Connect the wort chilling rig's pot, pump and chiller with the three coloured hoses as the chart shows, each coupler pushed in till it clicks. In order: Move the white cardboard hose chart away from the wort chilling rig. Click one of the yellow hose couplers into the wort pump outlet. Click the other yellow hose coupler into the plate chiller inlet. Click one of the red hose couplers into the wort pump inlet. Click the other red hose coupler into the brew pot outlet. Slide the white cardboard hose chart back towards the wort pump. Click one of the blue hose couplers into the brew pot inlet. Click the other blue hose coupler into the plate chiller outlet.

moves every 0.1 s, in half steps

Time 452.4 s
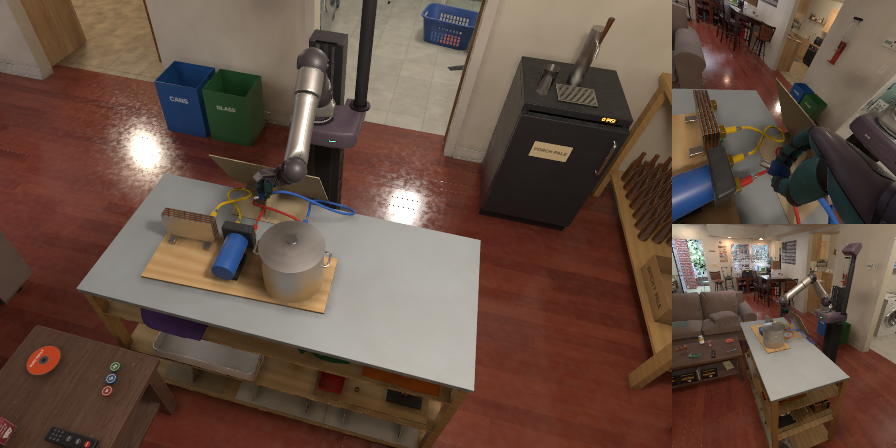C549 R444774519475597495455493589015t516532624i523562625m507562625r490543556l478542551e488681572

B498430501
B498433501
B499435500
B499438500
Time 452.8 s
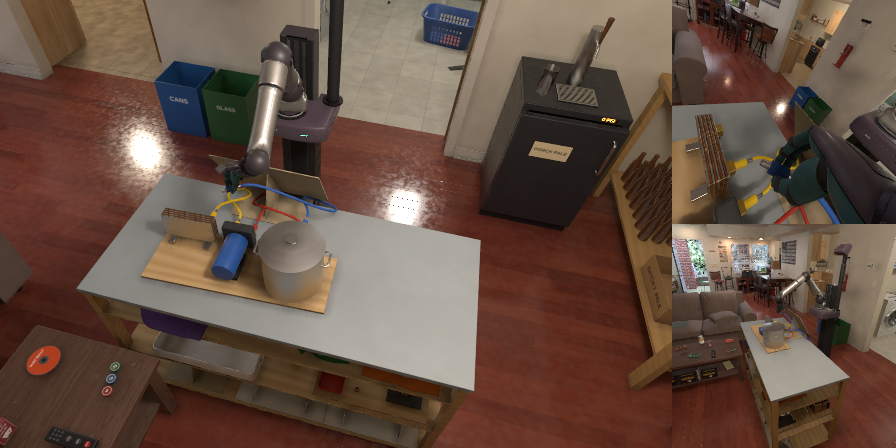C549 R416774526475597495455493589015t516532624i523562625m507562625r490543556l478542551e459681579

B499441501
B499445501
B499448500
B499453500
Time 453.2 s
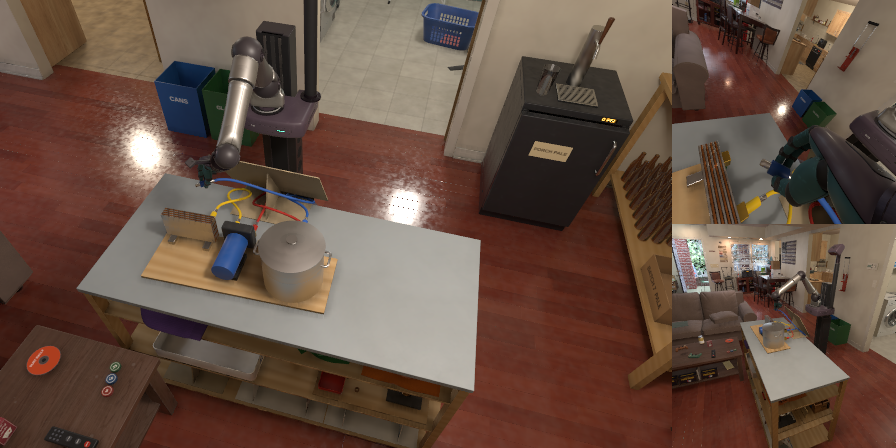C549 R393774532475597495454493589015t516532624i523562625m507562625r490543556l478542551e435681585

B499457500
B499462500
Rt502529487 B499466500
B499472501
